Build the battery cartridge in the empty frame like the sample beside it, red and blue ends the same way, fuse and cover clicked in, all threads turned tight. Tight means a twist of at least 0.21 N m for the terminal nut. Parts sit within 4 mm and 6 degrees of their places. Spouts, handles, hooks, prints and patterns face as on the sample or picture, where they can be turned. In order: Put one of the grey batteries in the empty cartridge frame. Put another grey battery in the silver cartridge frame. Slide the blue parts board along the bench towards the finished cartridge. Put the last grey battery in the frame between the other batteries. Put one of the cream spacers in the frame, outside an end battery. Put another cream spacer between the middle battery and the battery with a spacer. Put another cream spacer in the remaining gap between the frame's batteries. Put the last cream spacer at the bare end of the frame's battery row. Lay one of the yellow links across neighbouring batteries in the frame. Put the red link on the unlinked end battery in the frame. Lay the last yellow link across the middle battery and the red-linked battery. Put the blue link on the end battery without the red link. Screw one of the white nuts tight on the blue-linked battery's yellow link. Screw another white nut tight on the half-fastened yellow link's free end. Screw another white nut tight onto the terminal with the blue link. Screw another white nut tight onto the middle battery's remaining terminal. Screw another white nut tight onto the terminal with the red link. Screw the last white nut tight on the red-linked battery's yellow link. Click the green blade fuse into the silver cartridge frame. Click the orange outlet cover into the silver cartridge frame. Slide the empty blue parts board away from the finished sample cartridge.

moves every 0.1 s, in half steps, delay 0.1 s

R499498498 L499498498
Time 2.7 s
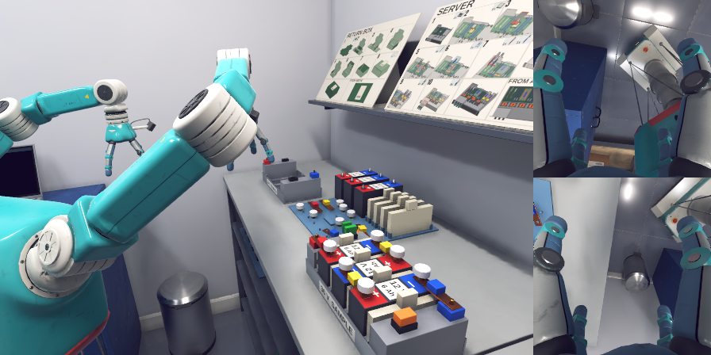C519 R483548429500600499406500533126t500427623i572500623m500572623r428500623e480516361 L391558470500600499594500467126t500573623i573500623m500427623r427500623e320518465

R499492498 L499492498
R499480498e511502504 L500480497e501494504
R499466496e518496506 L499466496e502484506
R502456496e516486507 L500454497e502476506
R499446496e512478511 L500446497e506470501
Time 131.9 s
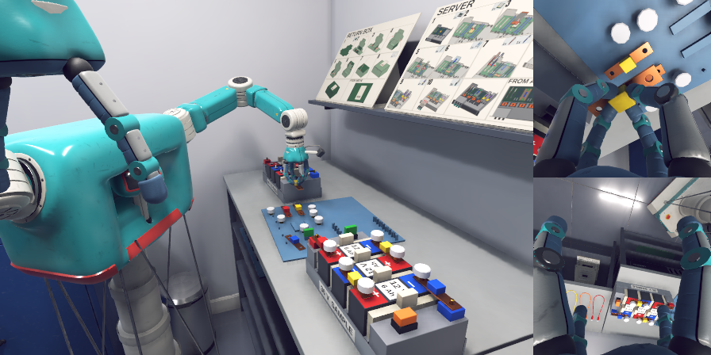C519 R461516301499600500528500596126t500427623i572500623m500572623r428500623e398495292 L520589500500600500535500406017t500515623i515500623m500485623r486500622e473514551

L470472599501494502500
L468476601501492502500
L468484603500492500500
L470492602500492500500
L470496596501492502500
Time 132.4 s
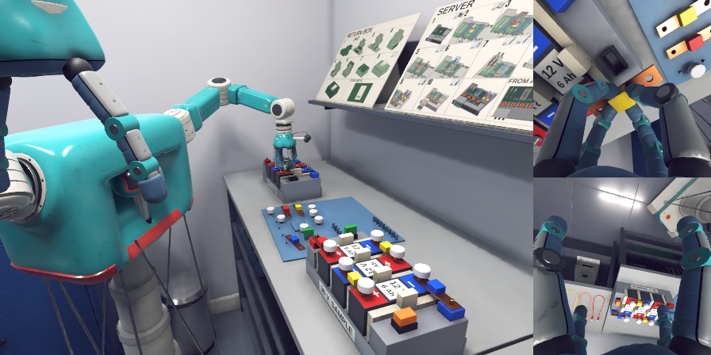C519 R461516301499600500528500596126t500427623i572500623m500572623r428500623e398495292 L512583528500600500541500409017t500515623i515500623m500485623r486500622e452513563

L474498586501494502500
L481508562500496500500
L489514537
L495510517
hold
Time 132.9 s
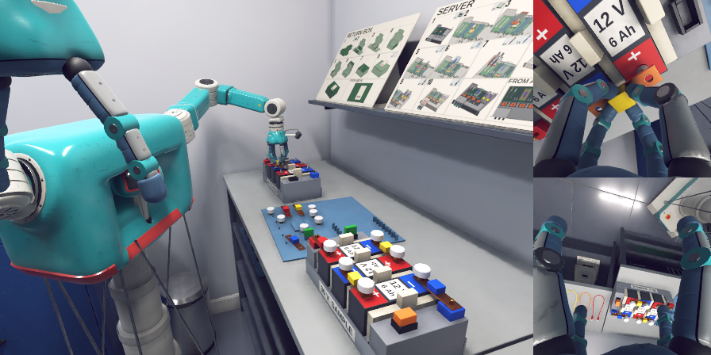C519 R461516302499600500528500596126t500427623i572500623m500572623r428500623e398495292 L507585547500600500545500411017t500515623i515500623m500485623r486500622e440513566

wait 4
L499498498
hold
hold
hold
L500500500500502500500
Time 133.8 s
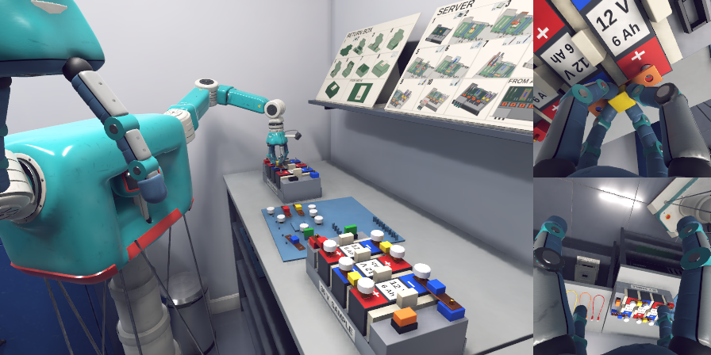C519 R461516301499600500528500596126t500427623i572500623m500572623r428500623e398495292 L507585547500600500545500411017t500515623i515500623m500485623r486500622e440513566

L499500498499506498500
L497502500499508498500
L497504500
L497506500
L500508500
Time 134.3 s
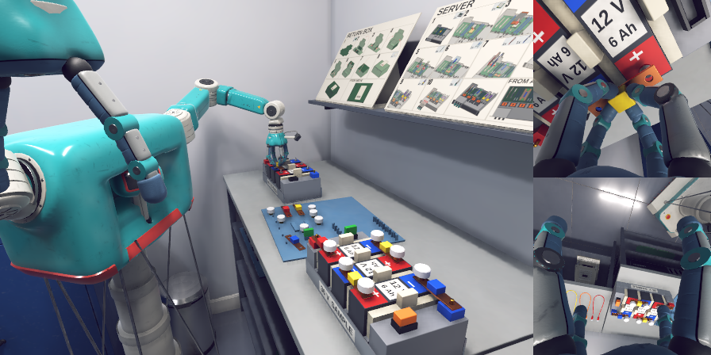C519 R461516301499600500528500596126t500427623i572500623m500572623r428500623e398495292 L507587547501600499542499409017t500515623i515500623m500485623r486500622e440513566

L498508501
L498508501
L500508500
L500508500
L498506501
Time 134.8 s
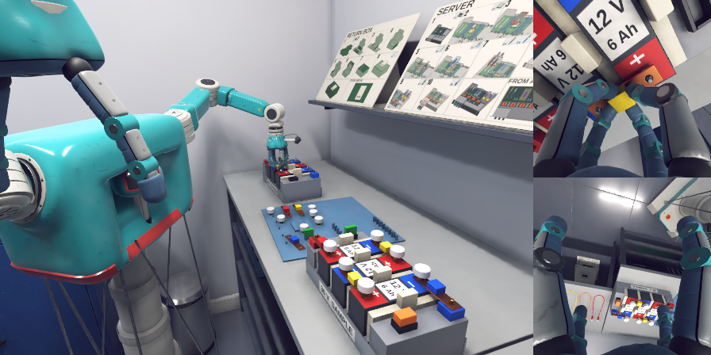C519 R461516301499600500528500596126t500427623i572500623m500572623r428500623e398495292 L507590547501600499542499409017t500515623i515500623m500485623r486500622e441513566

L497502500
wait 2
Lt500490495i485501492m501515492r514501492
Lt500496499i495500498m500505498r505500498
Lt500501500i501500500m500499500r499500500
Lt500502500i502500500m500498500r498500500
Lt500503500i503500500m500497500r497500500
Lt500504500i504500500m500496500r496500500
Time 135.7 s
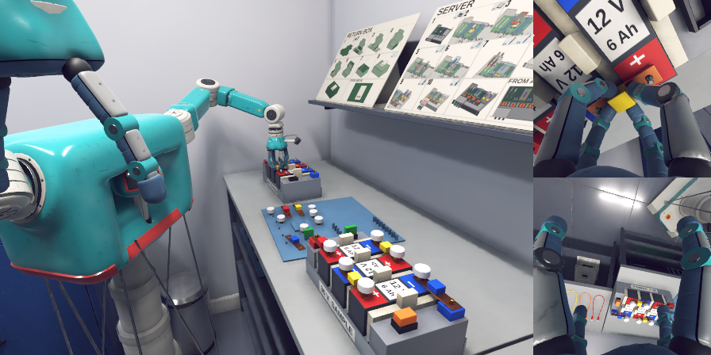C519 R461516301499600500528500596126t500427623i572500623m500572623r428500623e398495292 L506590547501600499542499409021t500517623i517500623m500483623r484500623e441513566

Lm500496500
L500498500t500503500m500496500
Lt500502500
hold
Lt500502499m500499500
Lt500501500m500500501
L498494501t500499500m500501500
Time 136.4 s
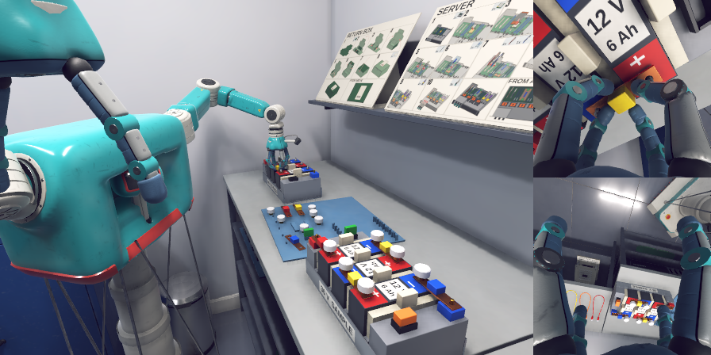C519 R461516301499600500528500596126t500427623i572500623m500572623r428500623e398495292 L507590547501600499542499409030t500522623i520500623m500479623r481500623e441513566

L500482500
L499468496500496500500t500499500r499500500
L499462477500484500500r498500500
L502468455500468500500
L506484431500452500500i501500500m500499500
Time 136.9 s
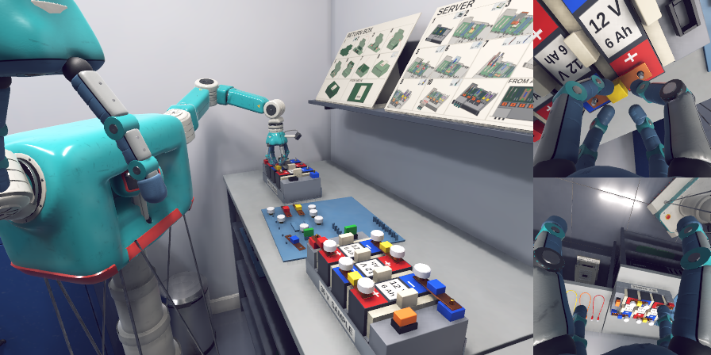C519 R461516302499600500528500596126t500427623i572500623m500572623r428500623e398495292 L507584544501600499549499413028t500521623i521500623m500479623r480500623e440513566

L507502414500440500500
L508520403500432500500
L508532398500428500500
L506540400500426500500
L506542400499426498500e580502466
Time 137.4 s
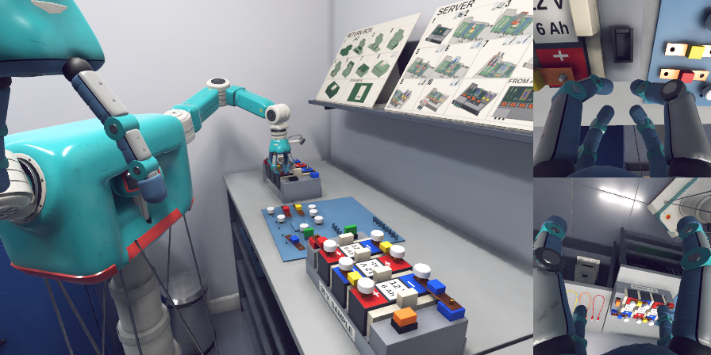C519 R461516301499600500528500596126t500427623i572500623m500572623r428500623e398495292 L508589520500600501589500454029t500521623i521500623m500478623r479500623e453514563

L506542402499430498500e584502457
L506538410499434498500e580510456
L503540425498444501500
L504538442498456501500
L502536465499472498500
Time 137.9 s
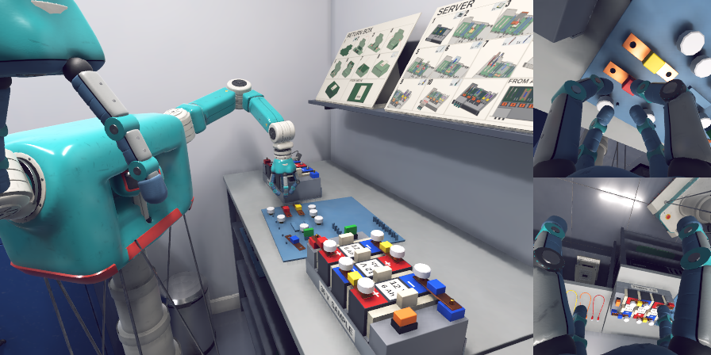C519 R461516301499600500528500596126t500427623i572500623m500572623r428500623e398495292 L510600497499600501600501510029t500521623i521500623m500478623r479500623e473516552

L499532483
L497520497500496500500
L498506501
hold
hold
hold
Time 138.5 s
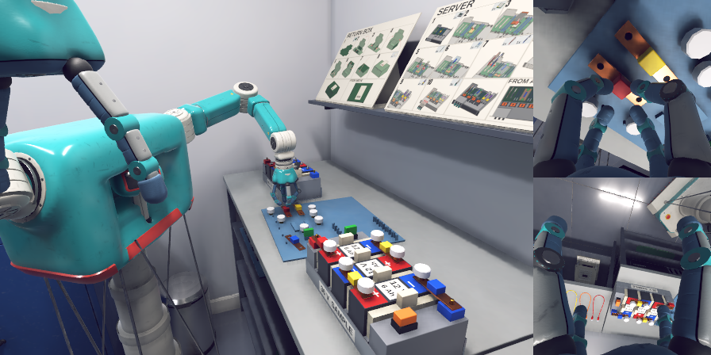C519 R461516301499600500528500596126t500427623i572500623m500572623r428500623e398495292 L510606493499600500598500519029t500521623i521500623m500478623r479500623e479519548

hold
L500496503
hold
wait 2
L497510500
L496524501
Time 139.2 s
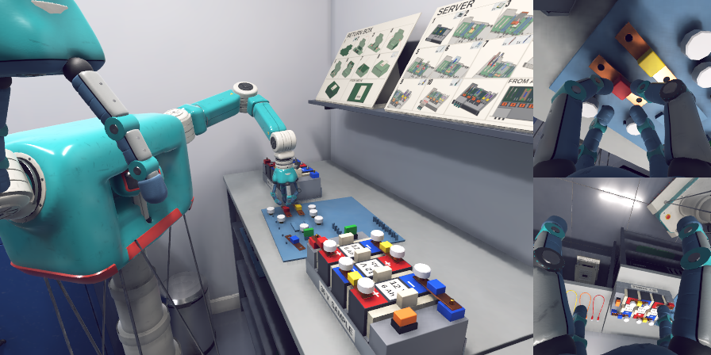C519 R461516301499600500528500596126t500427623i572500623m500572623r428500623e398495292 L510606493500600500598500519029t500521623i521500623m500478623r479500623e479519549

L496528501
L498524501
L498512501
hold
L499498498499500498500
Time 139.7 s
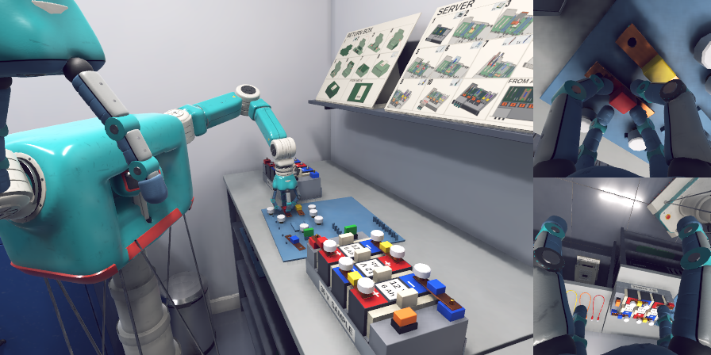C519 R461516301499600500528500596126t500427623i572500623m500572623r428500623e398495292 L510612494499600501598500519029t500521623i521500623m500478623r479500623e480522548

hold
hold
L498496501t500496500i495500500m500504500r504500500
Lm500505500
Lt500496500i494500500r505500500
Lt500496500i494500500m500505500r505500500
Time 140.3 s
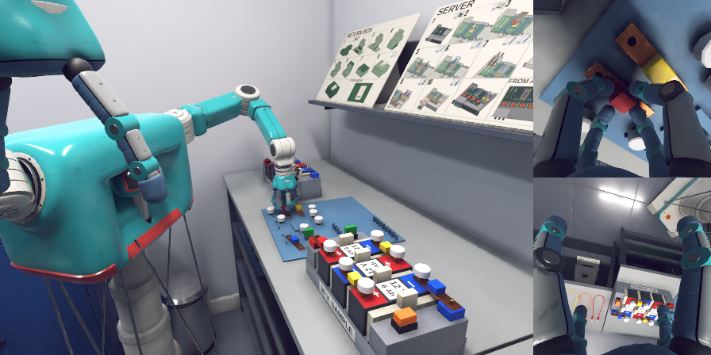C519 R461516301499600500528500596126t500427623i572500623m500572623r428500623e398495292 L510612494500600500598500519024t500518623i519500624m500481623r481500623e480522548

Lt500496500i494500500m500505500r505500500
Lt500495500i499500499m500505500r500500499
Lt500499500i497500499m500501500r502500500
Lt500495497i489500495m500508496r510500496
Lt500490494i482500491m500515492r517500492
Lt500486492i477500487m500520488r522500488
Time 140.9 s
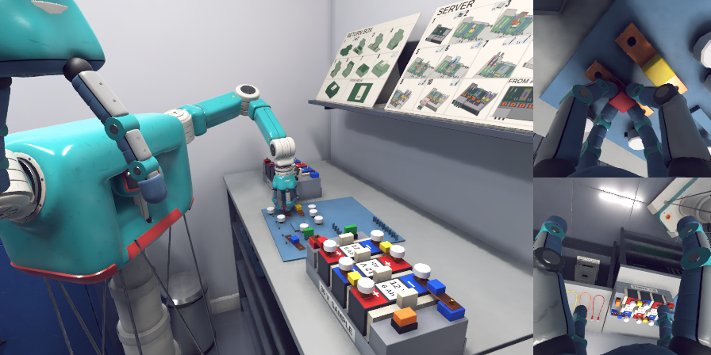C519 R461516301499600500528500596126t500427623i572500623m500572623r428500623e398495292 L510612494500600500598500519016t500515623i515500624m500485623r484500624e480522548

L498496501r521500488
L498480501i479500488
L498460507m500518489
L496440524
L491424546500498500500
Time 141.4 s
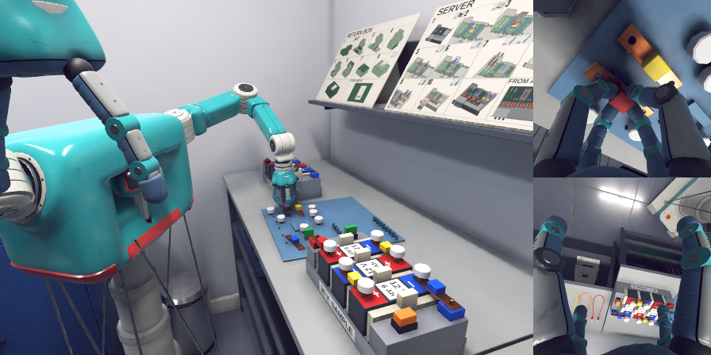C519 R461516301499600500528500596126t500427623i572500623m500572623r428500623e398495292 L510607495500600500598500519014t500514623i514500624m500486623r485500623e479520549

L488416564
L488420577500498500500
L485428587501498502500
L485440595501498502500
L484454604500498500500
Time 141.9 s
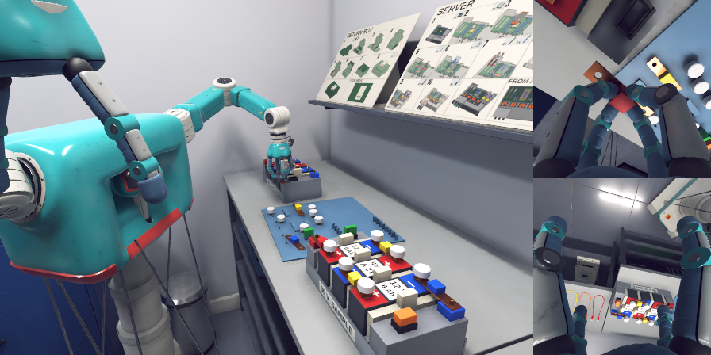C519 R461516301499600500528500596126t500427623i572500623m500572623r428500623e398495292 L507587514500600500598500521014t500514623i514500624m500486623r485500623e459513560

L482468608500496500500
L482482610e427506518
L482490610501498502500
L483494612503496500500
L481498613
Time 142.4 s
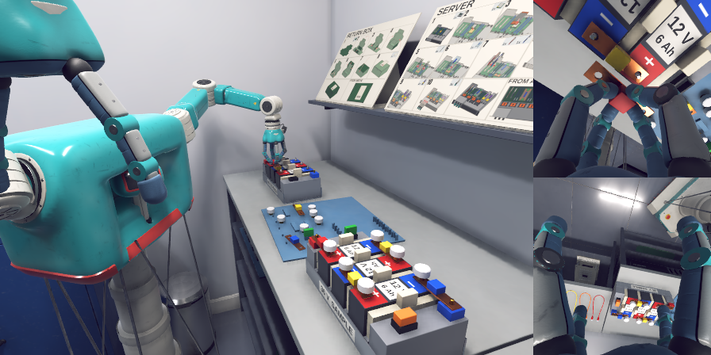C519 R461516301499600500528500596126t500427623i572500623m500572623r428500623e398495292 L503581543500600500597500523014t500514623i514500624m500486623r485500623e438513567

L480500612500498500500
L482500610500498500500e471504503
L483504606500496500500e481506502
L485508595e488506502
L487514570
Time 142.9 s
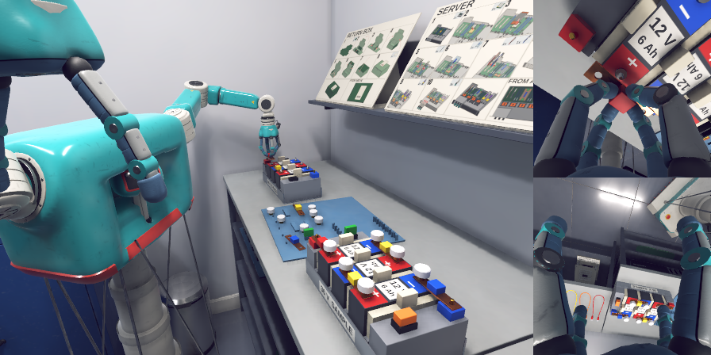C519 R461516302499600500528500596126t500427623i572500623m500572623r428500623e398495292 L499582572500600499596500526014t500514623i514500624m500486623r485500623e429514568

L493518542
L497512518503500500500
hold
hold
L500498500
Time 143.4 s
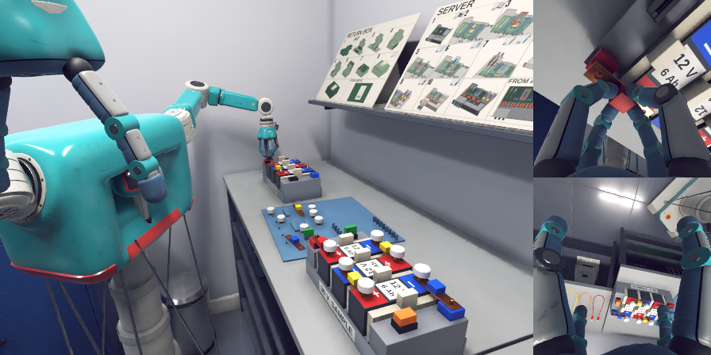C519 R461516301499600500528500596126t500427623i572500623m500572623r428500623e398495292 L497586580500600500596500526014t500514623i514500624m500486623r485500623e429514568

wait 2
L500500497501500502500
L500502497501502502500
L500504497
L500506500
L498506501
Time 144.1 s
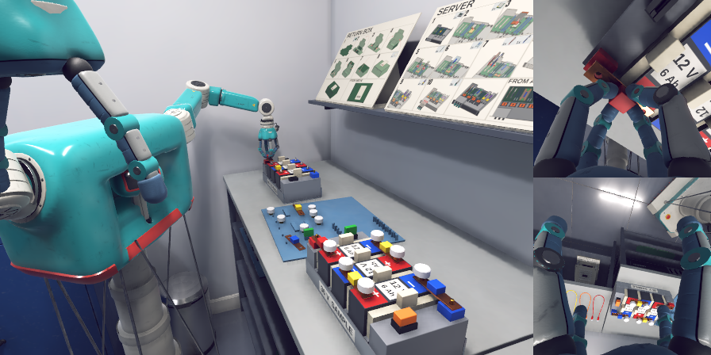C519 R461516301499600500528500596126t500427623i572500623m500572623r428500623e398495292 L498587579499600501597501526014t500514623i514500624m500486623r485500623e430514568

L498508501
L497508500
L499508498
L500508500
L500506500
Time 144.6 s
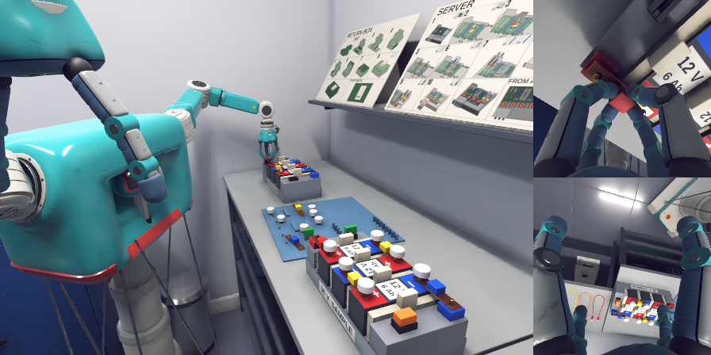C519 R461516302499600500528500596126t500427623i572500623m500572623r428500623e398495292 L498589580499600501597501526014t500514623i514500624m500486623r485500623e430514568

L500502500
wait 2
Lt500494497i489501495m500509496r511501495
Lt500501500i499500500m500501500r501500500
Lt500502500i501500500m500499500r499500500
Lt500503500i502500500m500497500r497500500
Lt500503500i503500500m500496500r496500500
